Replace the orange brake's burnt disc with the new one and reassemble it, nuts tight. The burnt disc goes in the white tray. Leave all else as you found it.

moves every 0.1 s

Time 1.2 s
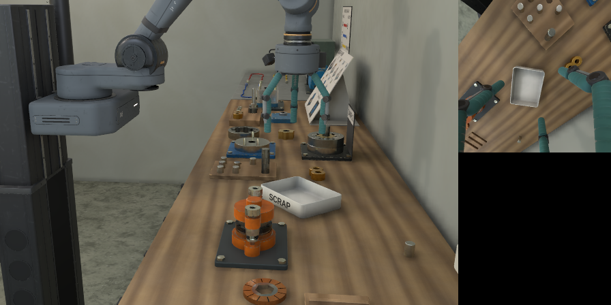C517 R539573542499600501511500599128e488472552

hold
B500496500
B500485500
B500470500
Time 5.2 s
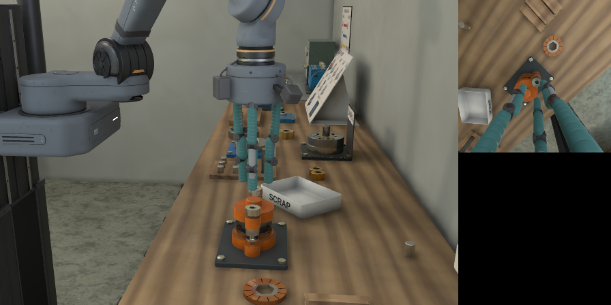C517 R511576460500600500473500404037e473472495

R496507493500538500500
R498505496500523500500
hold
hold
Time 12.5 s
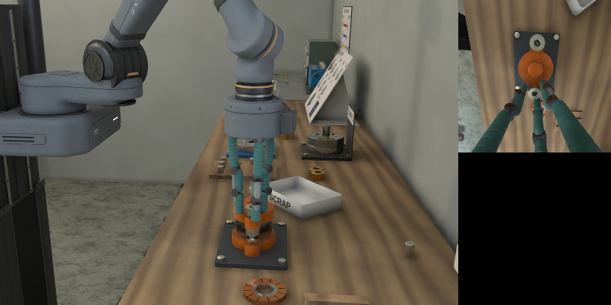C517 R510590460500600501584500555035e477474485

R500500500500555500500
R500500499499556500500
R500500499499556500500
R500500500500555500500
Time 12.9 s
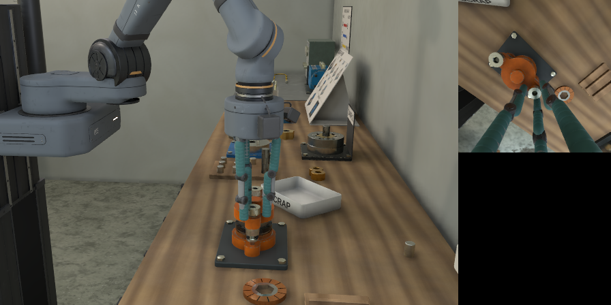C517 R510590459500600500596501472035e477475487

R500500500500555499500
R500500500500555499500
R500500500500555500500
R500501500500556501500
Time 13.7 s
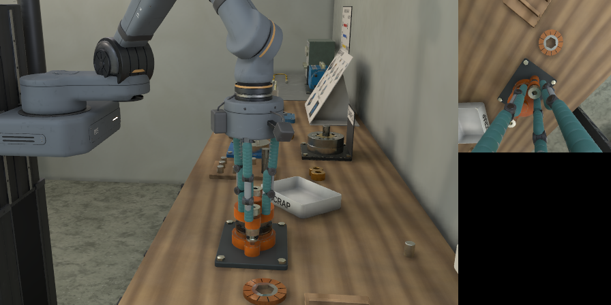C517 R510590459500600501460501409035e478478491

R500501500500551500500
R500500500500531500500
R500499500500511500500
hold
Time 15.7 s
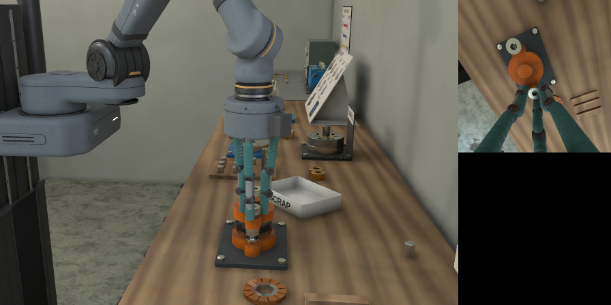C517 R510590459500600500594500535026e477475486

R500500501499443500500
R500500500500443501500
R500500500500443501500
R500500501499443500500
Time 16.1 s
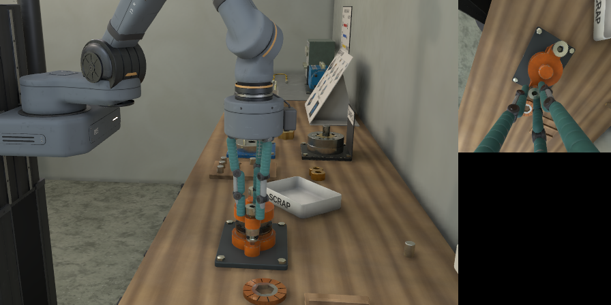C517 R510590459500600500533500594026e476474484

R500500501499443500500
R500500501500443500500
R500500501500443500500
R500500501499443500500
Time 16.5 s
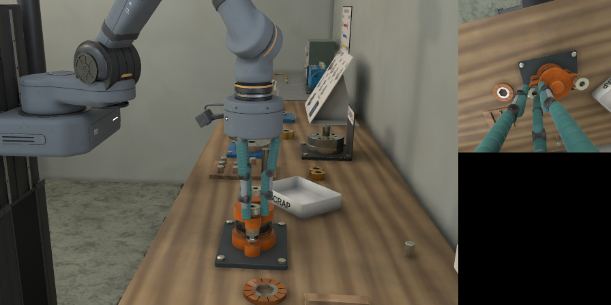C517 R510589459500600501449500586026e475474482

R500500501499443500500
R500500501499443500500
R500500501499444500500
R500500501499444500500
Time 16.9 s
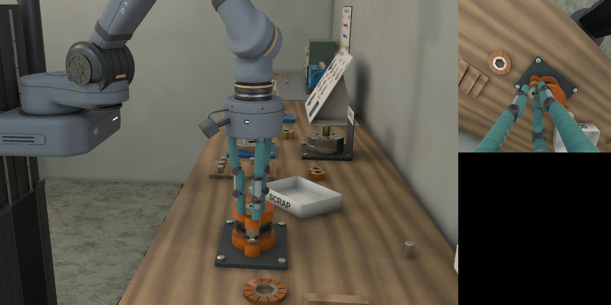C517 R510589459500600501401500516026e474473480

R500500501499443500500
R500500501499442500500
R500500501499447500500
R500500501499467500500
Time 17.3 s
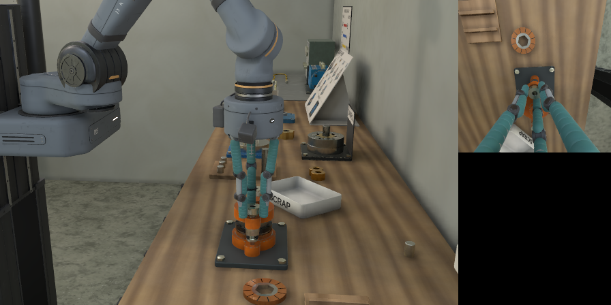C517 R510589459500600501420500440026e472474478

hold
hold
hold
R500500501500504500510
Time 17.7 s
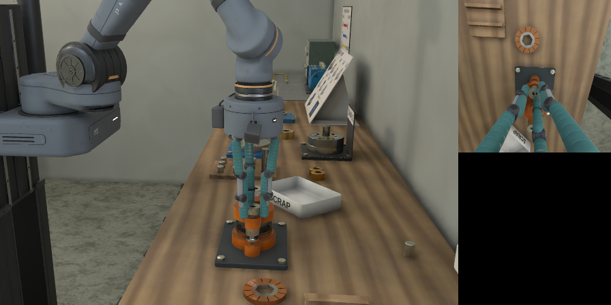C517 R510589459500600501422500437026e472474478

R500500501500511500509
R500500501500530500500
R501500500499549500500
R501500499500557500500
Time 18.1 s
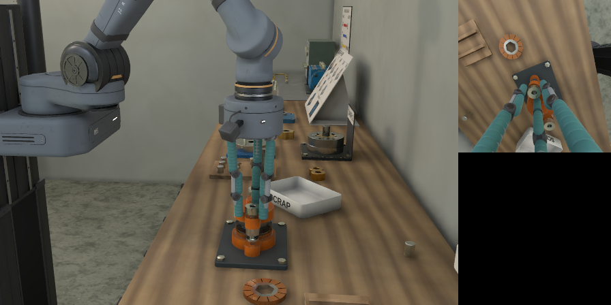C517 R510589460500600500401500486035e473474479

R500500499500557500500
R500500499500557500500
R500500500500557500500
R500500500500557500500
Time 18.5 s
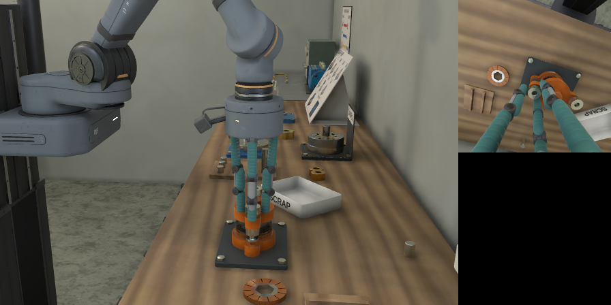C517 R510589459500600500426500567035e474474480

R500500500500556500500
R500500500500557500500
R500500500500557500500
R500500500500557500500
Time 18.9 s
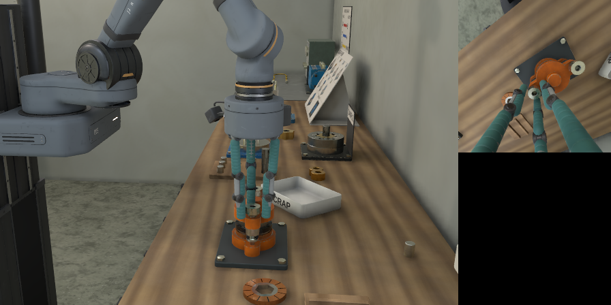C517 R510589459500600500504500600035e475474482

R500500500500557500500
R500500500500557500500
R500500500500557500500
R500500500500556500500
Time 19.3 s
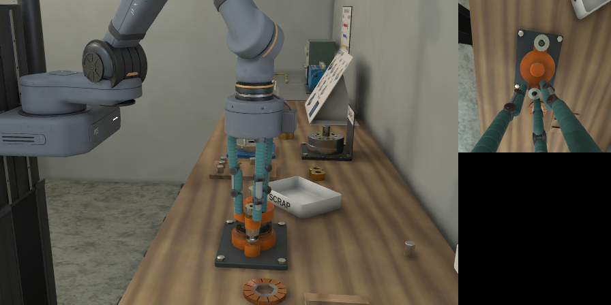C517 R510589459500600501579500561035e476474484

R500500500499557500500
R500500500499557500500
R500500500500557499500
R499500500500556499500
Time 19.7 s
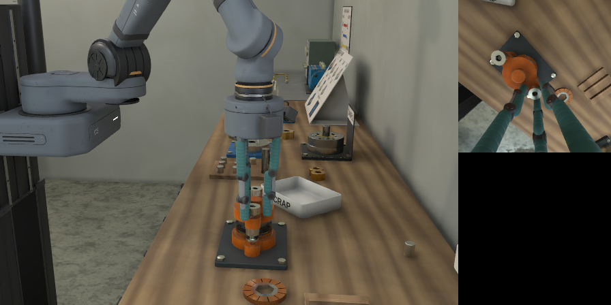C517 R510589459500600500598500478035e477475487

R499500499500556500500
R500500500500557500500
R501500500500557500500
R500500500500557500500
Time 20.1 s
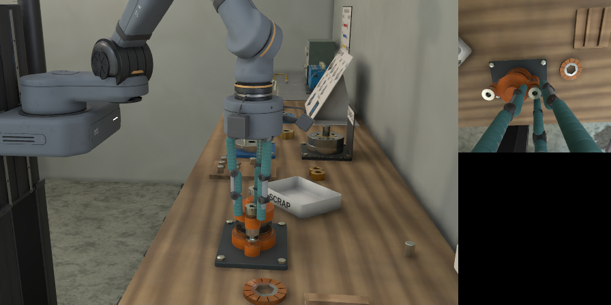C517 R510589459500600500546500411035e477476489

R500500500500557500500
R500500500500557500500
R500500500500557500500
R500500500500557500500
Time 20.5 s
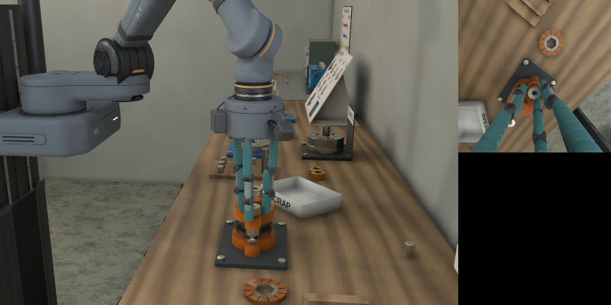C517 R510590459500600501461501408035e477478490

R500500500500553500500
R500500500500533500500
hold
hold
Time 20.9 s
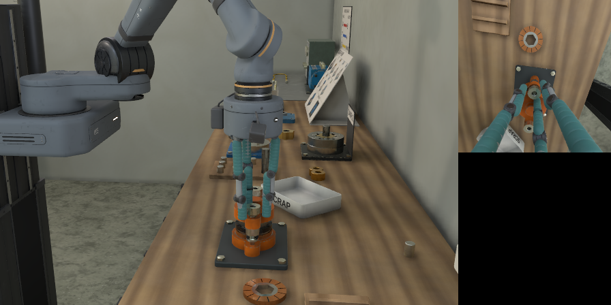C517 R510589459500600500428500430035e477478492

hold
R500500501500496500465
R500500501500489500500
R500500500500471500500
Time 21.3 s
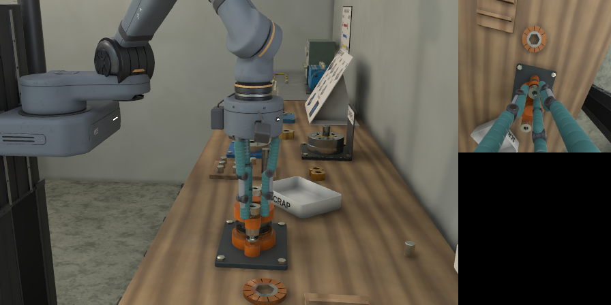C517 R510589459500600500439500421028e478478492

R500500500500453501500
R500500500500444501500
R500500500500443500500
R500500500500443500500
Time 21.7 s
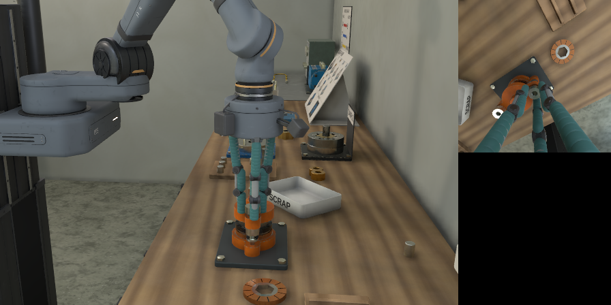C517 R510589459500600500517500402027e478477490

R500500500500443500500
R500500500500443500500
R500500500500443500500
R500500500500443500500
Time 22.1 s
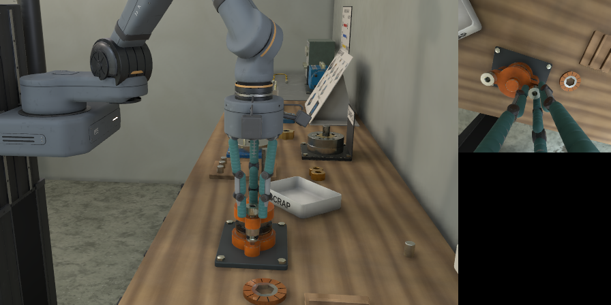C517 R510589459500600500587500450026e477476488

R500500500499443500500
R500500500500443500500
R500500501500443500500
R500500501499443500500
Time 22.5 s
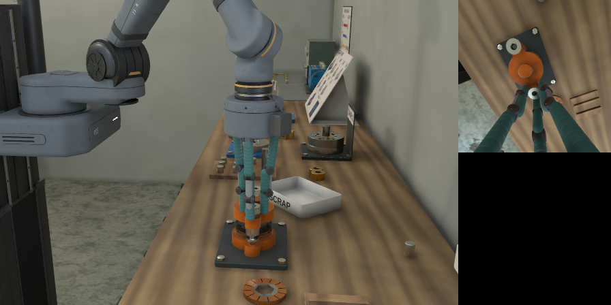C517 R510589459500600500594500535026e477475486

R500500501500443501500
R500500500500443501500
R500500500499444500500
R500500500499443500500
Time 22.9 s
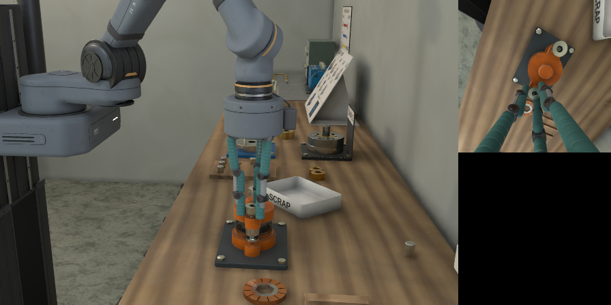C517 R510589459500600500534500594026e476474484

R500500501499443500500
R500500501500443500500
R500500501500443500500
R500500500499443500500
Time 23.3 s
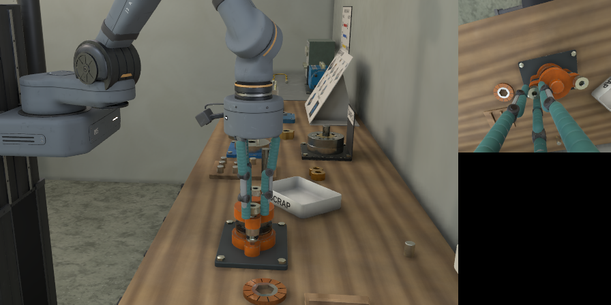C517 R510589459500600501449500586026e475473482

R500500501499443500500
R500500501499443500500
R500500501499443501500
R500500501499443501500
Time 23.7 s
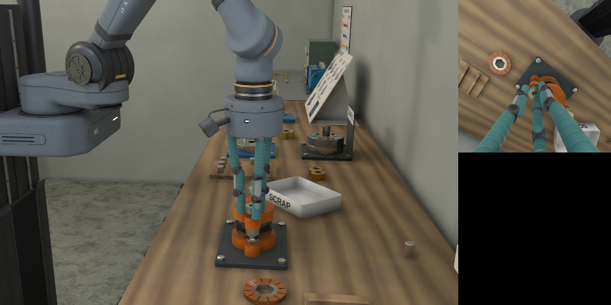C517 R510589459500600500401500516026e473473480

R500500501499443500500
R500500501499443500500
R500500501499447500500
R500500501499467500500
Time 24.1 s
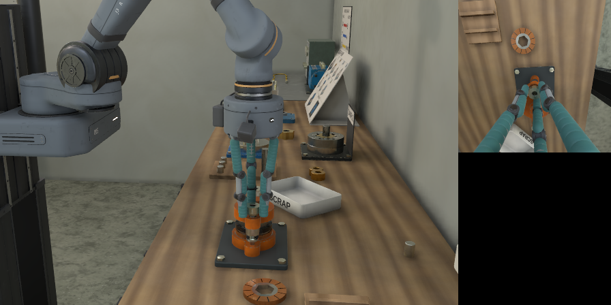C517 R510589459500600500419500441026e472474478

hold
hold
hold
R500500501500504500510
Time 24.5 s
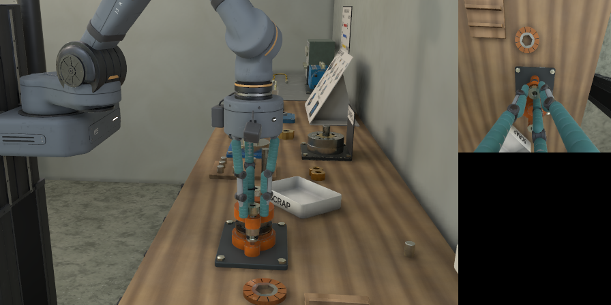C517 R510589459500600500422500438027e472474478

R500500501500511500508
R501500501500530500500
R501500500500548500500
R500500499500556500500
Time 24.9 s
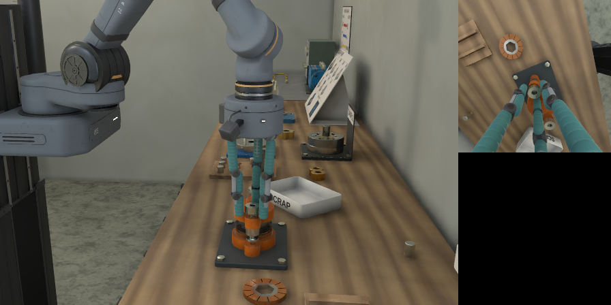C517 R510589460500600500401500487035e473474479

R500500499500557500500
R500500500500557500500
R500500500500557500500
R500500500500556500500
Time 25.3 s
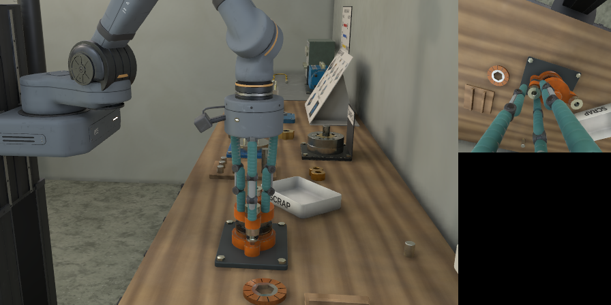C517 R510589459500600500426500568035e474473480

R500500500500557500500
R500500500500557500500
R500500500500556500500
R500500500500556500500
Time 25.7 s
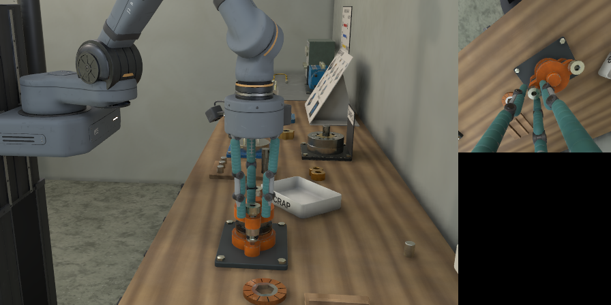C517 R510589459500600500504500600035e475474482

R500500500500557500500
R500500500500557500500
R500500500500556500500
R500500499500557500500
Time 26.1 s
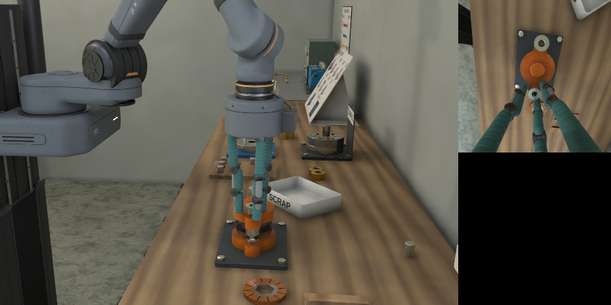C517 R510589459499600501579500561035e476474484

R500500499499557500500
R500500500499557500500
R500500501500556499500
R499500500500557499500
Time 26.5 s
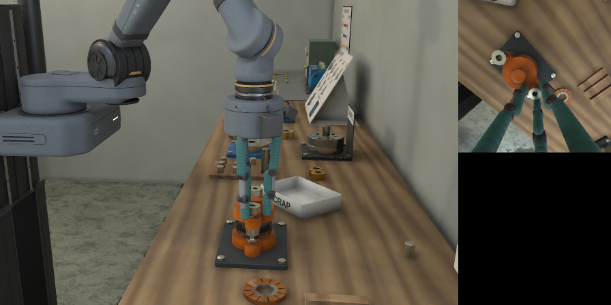C517 R510589459500600501598500478035e477475487

R499500499500557500500
R500500500500556500500
R501499500500556500500
R500499500500557500500
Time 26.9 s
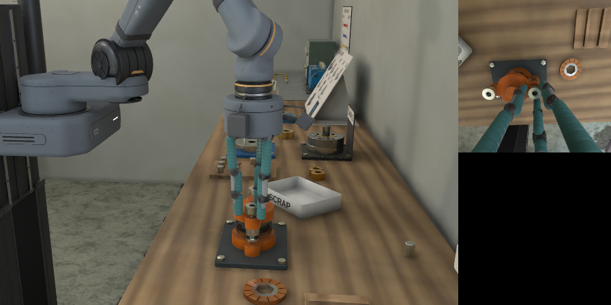C517 R510589459500600501546500411035e477476489

R500500500500557500500
R500501500500556500500
R500500500500557500500
R500500500500557500500
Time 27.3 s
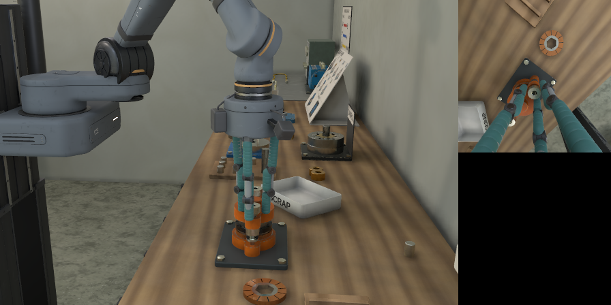C517 R510589459500600501461501408035e477477491

R500500500500553500500
R500500500500532500500
R500500500500511500500
R500500500
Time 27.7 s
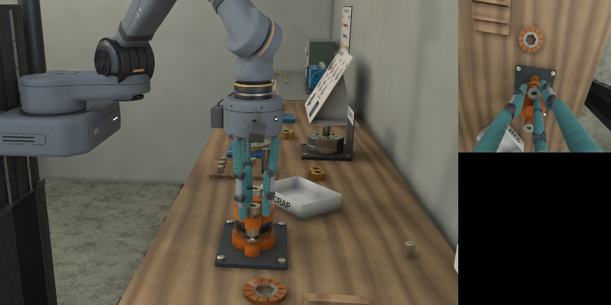C517 R510589459500600501428501430035e477478492

hold
hold
hold
R500500500500496500466
R500500500500489500500
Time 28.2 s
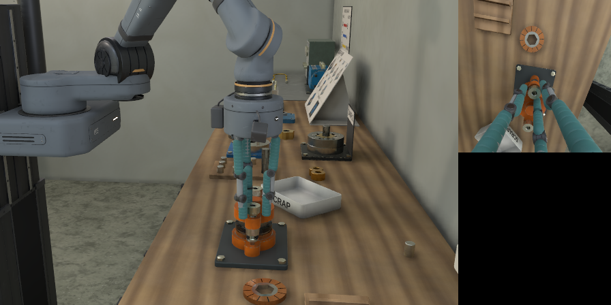C517 R510589459500600501432501427032e477478492

R500500500500470501500
R500500500499452501500
R500500500500445500500
R500500500500443500500
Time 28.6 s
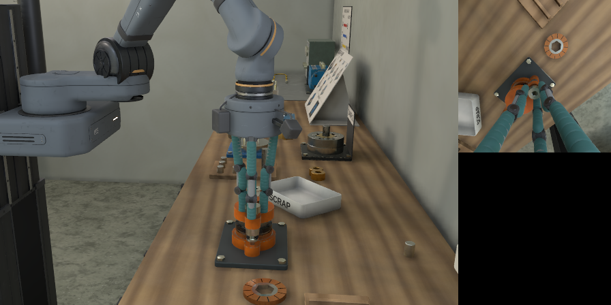C517 R510589459500600500496500400027e478477490

R500500500500443500500
R500500500500443500500
R500500500500443500500
R500500500500443500500
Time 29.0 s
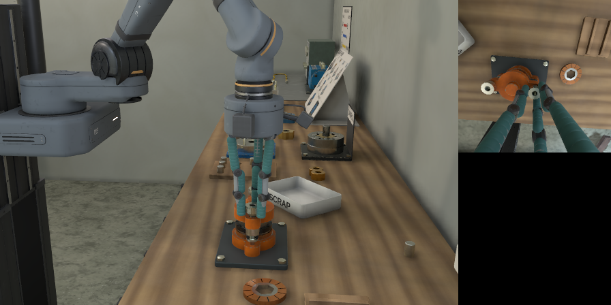C517 R510589459500600500574500433026e477476489

R500500500500443500500
R500500500500443501500
R500500500499443501500
R500500500500444500500
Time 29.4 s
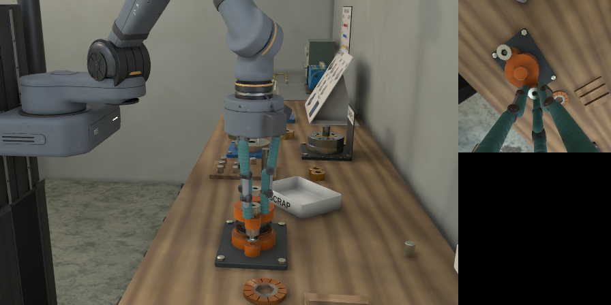C517 R510589459500600500599500514026e477475487

R500500500500443500500
R500500500499443500500
R500500501500443500500
R500500501499443500500
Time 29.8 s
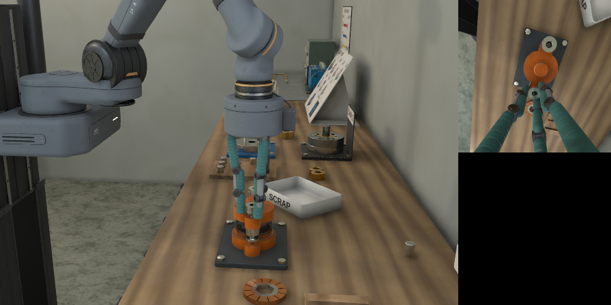C517 R510589459500600500553500585026e476474484

R500500501499443500500
R500500501500443500500
R500500500500443500500
R500500501499443500500
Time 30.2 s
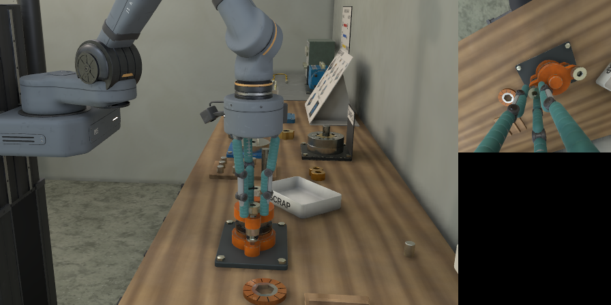C517 R510589459500600501469500595026e475473482

R500500501499444500500
R500500501499443501500
R500500501499443501500
R500500501499443500500
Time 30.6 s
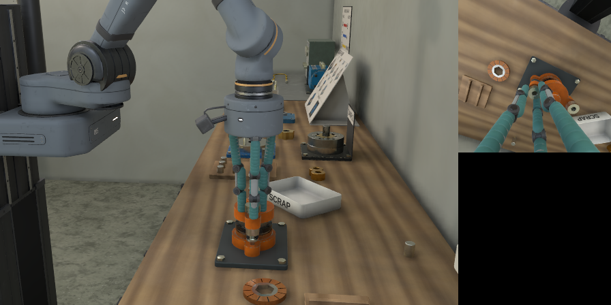C517 R510589459500600500407500537026e474473480

R500500501499443500500
R500500501499444500500
R500500501499443500500
R500500501499447500500
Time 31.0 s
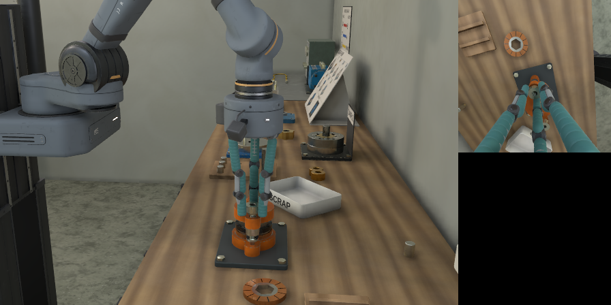C517 R510589459500600501412500453026e472474478

R500500501499468500500
R500500501499489500500
hold
hold
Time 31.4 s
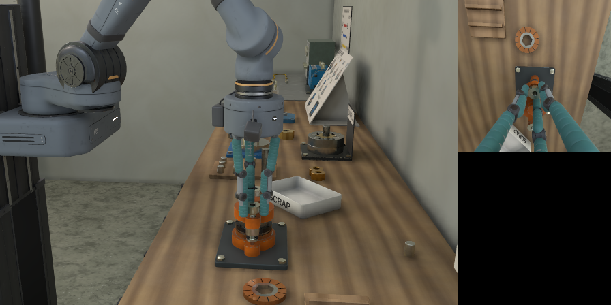C517 R510589459500600501422500437026e472474478

R500500501500504500510
R500500501500511500509
R500500501499527500500
R501500499499543500500
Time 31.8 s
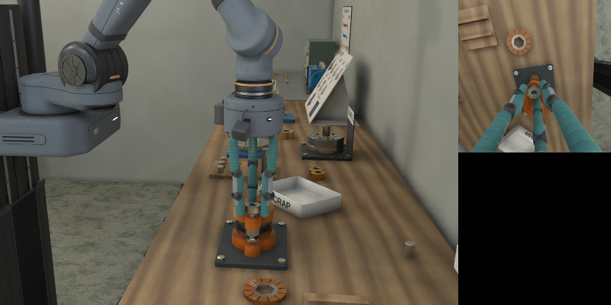C517 R510589460500600500407500463035e472474478

R501500499500550500500
R500500500500550500500
R500500500500550500500
R500500500500550500500
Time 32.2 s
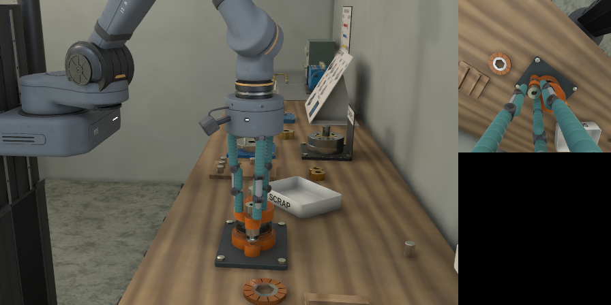C517 R510589459500600500407500538035e473473480

R500500500500550500500
R500500500500547500500
R499500500500529500500
hold
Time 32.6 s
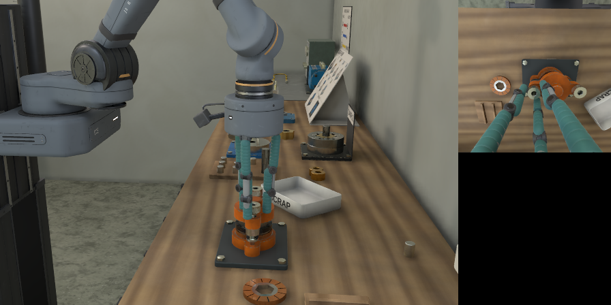C517 R510589460500600500441499581035e474473481

hold
hold
R500500500500496500465
R500500500500490500500
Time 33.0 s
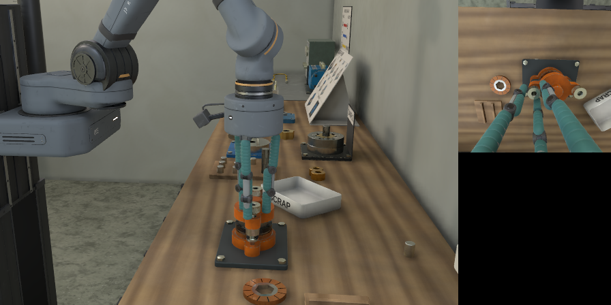C517 R510589459500600500437500578032e474473481

R500499500500473500500
R500499500500457500500
R500498501500451500500
R500498501500450500500
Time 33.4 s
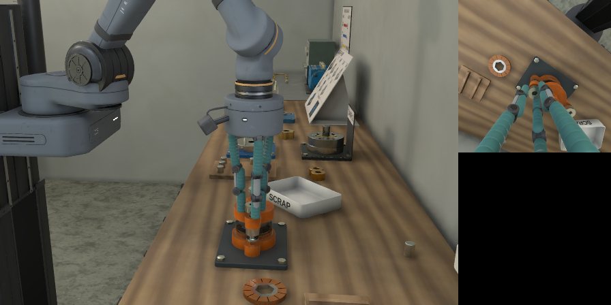C517 R510589459500600500403500525027e473473480

R500497501500450500500
R500496501500450500500
R500496501500450500500
R500495501499453500500
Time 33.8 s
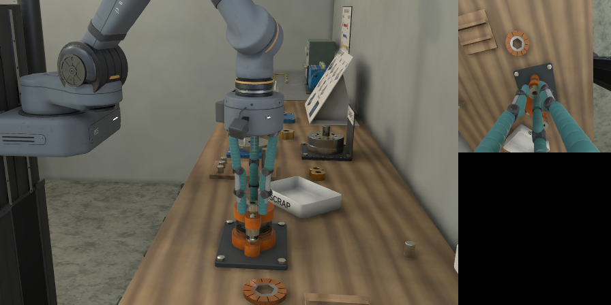C517 R510588460500600500413500452026e472473478

R500498500499471500500
R500500499500490500500
hold
hold
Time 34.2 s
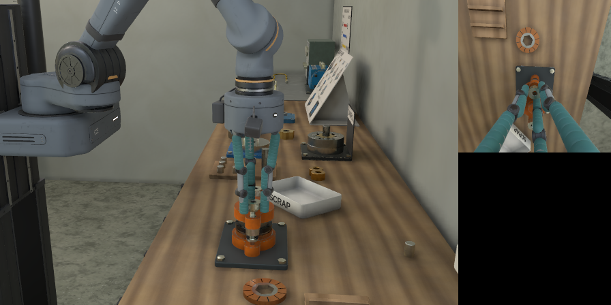C517 R510587459500600500422500437026e471473478

R501492500500509500500
R503486500500519500500
R507487498500533500500
R512492497500546500500
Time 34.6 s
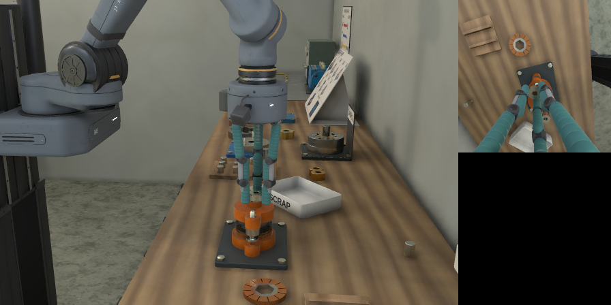C517 R512582459500600500404500471026e470472479

R517496496500553500500
R521499495500554500500
R523502495500553500500
R524506494500553499500
